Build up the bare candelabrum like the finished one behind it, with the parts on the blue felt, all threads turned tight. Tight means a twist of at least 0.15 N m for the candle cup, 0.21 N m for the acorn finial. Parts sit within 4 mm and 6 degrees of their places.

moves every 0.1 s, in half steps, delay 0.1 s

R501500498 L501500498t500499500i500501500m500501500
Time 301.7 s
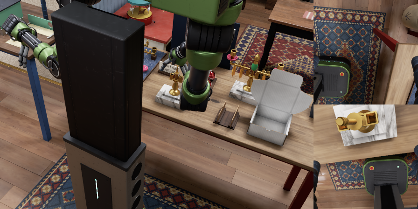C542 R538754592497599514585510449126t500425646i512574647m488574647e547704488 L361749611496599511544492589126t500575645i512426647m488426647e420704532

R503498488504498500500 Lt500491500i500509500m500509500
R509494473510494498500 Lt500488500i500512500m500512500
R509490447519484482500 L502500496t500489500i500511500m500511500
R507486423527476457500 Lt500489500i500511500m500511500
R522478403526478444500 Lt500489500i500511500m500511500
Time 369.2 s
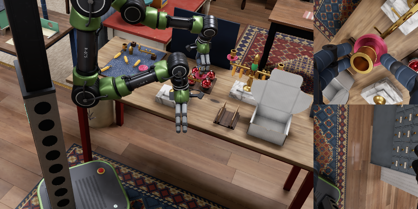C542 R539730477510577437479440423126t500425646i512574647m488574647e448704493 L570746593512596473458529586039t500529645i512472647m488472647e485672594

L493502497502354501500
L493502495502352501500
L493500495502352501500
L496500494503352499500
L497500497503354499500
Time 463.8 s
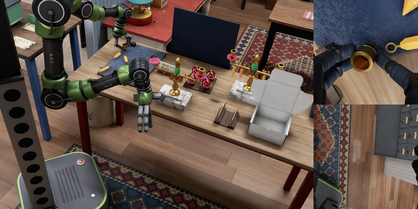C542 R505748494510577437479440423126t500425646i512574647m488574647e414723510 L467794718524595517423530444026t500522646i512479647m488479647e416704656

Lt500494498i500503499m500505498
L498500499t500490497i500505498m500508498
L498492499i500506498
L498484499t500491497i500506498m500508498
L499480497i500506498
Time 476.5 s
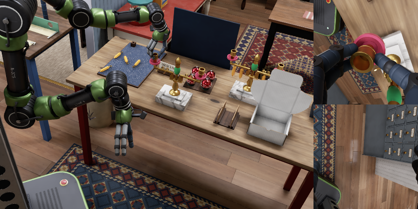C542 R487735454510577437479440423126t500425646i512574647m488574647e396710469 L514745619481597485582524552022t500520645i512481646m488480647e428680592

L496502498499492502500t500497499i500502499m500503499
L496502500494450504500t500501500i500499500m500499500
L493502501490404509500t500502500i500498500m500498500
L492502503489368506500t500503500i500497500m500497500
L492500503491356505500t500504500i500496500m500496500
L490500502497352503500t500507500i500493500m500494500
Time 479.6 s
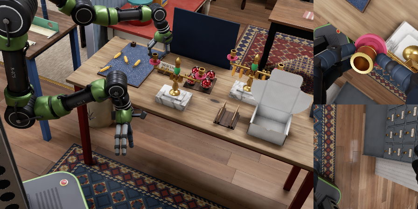C542 R487735454510577437479440423126t500425646i512574647m488574647e396710469 L514746619472596496596528508027t500523645i512478647m488478647e430677593

L495500496500550500500t500494499i500505499m500506499
L496500494503598499500t500494499m500505499
L494500493503632499500t500493498i500504499m500505499
L492500492503644497500
L492500494503646497500t500491497m500506498
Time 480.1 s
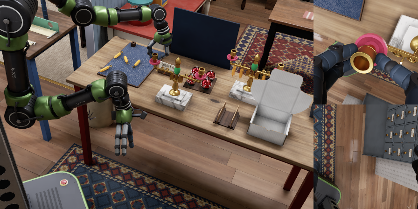C542 R487735454510577437479440423126t500425646i512574647m488574647e396710469 L514746618475596513585528456023t500521645i512481646m488481646e430677593

L489502495503648497500t500490497i500505498m500507498
L488502497503648499500t500489497i500506498m500508498
L487502499504648500500
L489500500504648500500
L488500502504648500500
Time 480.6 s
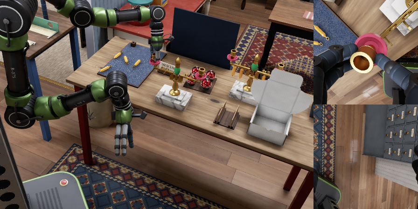C542 R487735454510577437479440423126t500425646i512574647m488574647e396710469 L513746618504595530498530404022t500520645i512481646m488481646e429679592

L490500504504646502500
L491500507504646500500
L492500508504646500500
L493500506504646500500
L495500507504648500500
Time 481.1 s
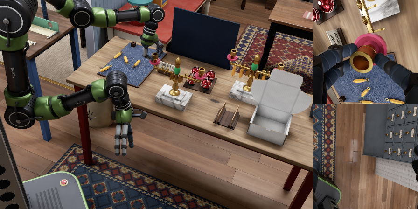C542 R487735454510577437479440423126t500425646i512574647m488574647e396710469 L512746619530595512414533460022t500520645i512480646m488480647e428679593

L497500507504648500500
L498502506504648500500
L500502504504648500500
L501500503505648498500
L503500503505648498500
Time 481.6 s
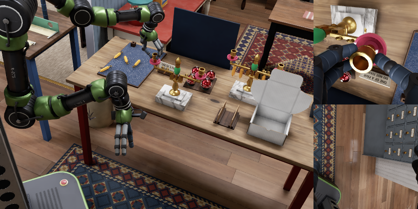C542 R487735454510577437479440423126t500425646i512574647m488574647e396710470 L512746619526594480427533560022t500520645i512480646m488480647e429678593

L504502502505648498500
L504502502505646498500
L505500498505646498500
L503500497503646497500
L504500495503648497500
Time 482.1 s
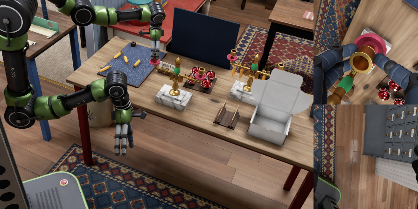C542 R487735454510577437479440423126t500425646i512574647m488574647e396710470 L513746620495595469522531592022t500520645i512480646m488480647e430677593

L502502494503640497500
L502502496503598497500
Lt500493497m500508497
L497500501501516498500t500495498i500505499m500506498
hold
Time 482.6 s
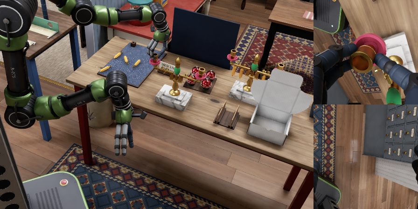C542 R487735454510577437479440423126t500425646i512574647m488574647e396710469 L514746619477596483580529552022t500520645i512480646m488480647e430677593

L497500501500500500500i500504499
Lt500495499i500503499m500504499
Lt500498500i500501500m500501500
L496500498500492500500t500501500i500499500m500499500
L494500499497452501500t500502500i500498500m500498500
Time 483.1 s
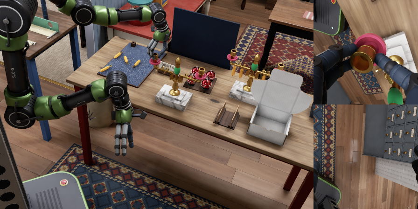C542 R487735454510577437479440423126t500425646i512574647m488574647e396710469 L514746619477596483581528552024t500521645i512480646m488480647e430677593

L490500502497404501500t500503500i500497500m500497500
L491500505497368501500t500504500i500495500m500496500
L491500505497356501500t500506500i500494500m500494500
L492500503497352501500
L491502501497352503500t500503500
